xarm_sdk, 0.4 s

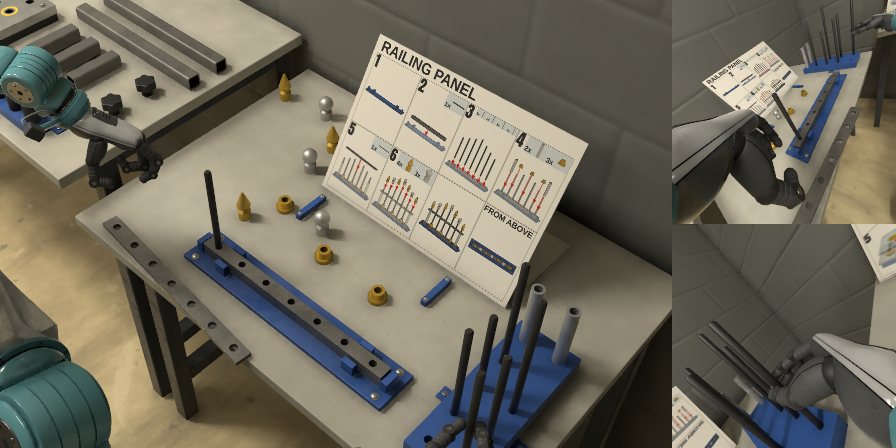R 488 -504 133, 95 30 -9, 30 -95 0, 10, tips 15 33 125, 24 58 126, 6 59 125. L 456 148 171, -15 -21 -97, -82 58 0, 23, tips 17 -20 107, 16 -74 108, 6 -43 74. Base. Camera -44 -760 1117, 51 47 -73, 67 -74 0
right.set_servo_cartesian([487.5, -503.8, 132.8, -178.3, -85.1, 15.7])
right.set_gripper_position(89)
right.move_thumb(15.1, 33.4, 124.7)
right.move_index(24.3, 58.0, 126.1)
right.move_middle(6.3, 58.9, 125.5)
left.set_servo_cartesian([456.1, 148.1, 171.3, -180.0, -14.9, -125.4])
left.set_gripper_position(207)
left.move_thumb(16.6, -20.1, 106.5)
left.move_index(16.4, -73.7, 107.8)
left.move_middle(6.0, -43.3, 74.0)
base.move(0.0, 0.0, 0.0)

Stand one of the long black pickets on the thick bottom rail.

right.set_servo_cartesian([488.0, -503.4, 132.8, -178.4, -85.1, 15.8])
right.set_gripper_position(0)
right.move_thumb(15.9, 47.5, 120.1)
right.move_index(22.4, 48.7, 123.4)
right.move_middle(6.4, 52.0, 123.0)
left.set_gripper_position(206)
left.move_thumb(16.8, -19.6, 106.5)
left.move_index(16.4, -74.2, 108.6)
left.move_middle(6.0, -43.3, 74.1)
base.move(0.1, -0.1, 0.0)
